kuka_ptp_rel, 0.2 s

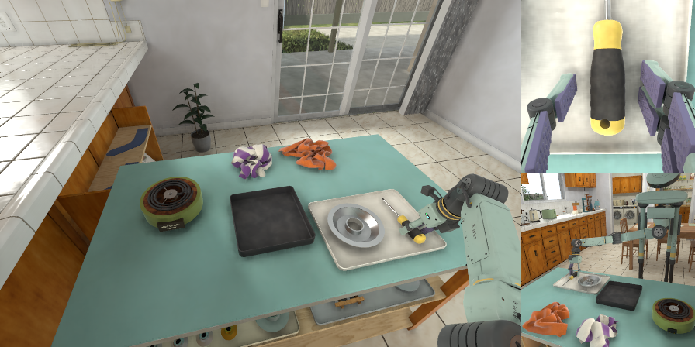R joints 101 76 -74 56 -99 81 -38, 481 -655 31, 30 -5 -95, -18 -98 0, 60. Torso joints 611. Base. Head -22 40. Camera 235 -32 645, 71 -29 -64, -37 -93 0

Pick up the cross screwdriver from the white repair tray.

PTP_REL {A1 0.00, A2 0.00, A3 0.00, A4 -0.04, A5 0.01, A6 -0.01, A7 -0.05}
GRIP(19.7)
